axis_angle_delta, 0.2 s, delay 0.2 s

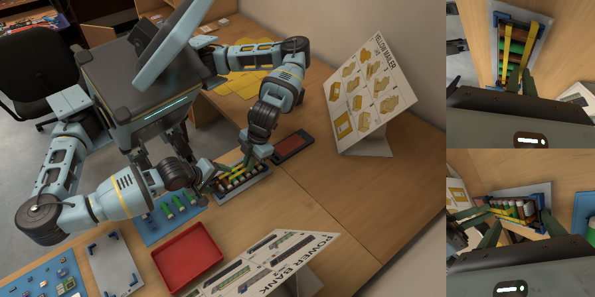R 446 0 56, 6 67 -74, -7 -73 -68, 82. L 474 101 71, -3 -24 -97, 100 -9 -1, 9. Base. Camera 852 -282 802, -51 39 -77, 64 77 -4

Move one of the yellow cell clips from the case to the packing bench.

right position: 0.1 1.5 -0.3; rotation: 0.99 -0.13 0.08 3.4; gripper: 8.0
left position: 3.3 8.9 0.5; rotation: 0.50 0.85 0.13 0.4; gripper: 0.7
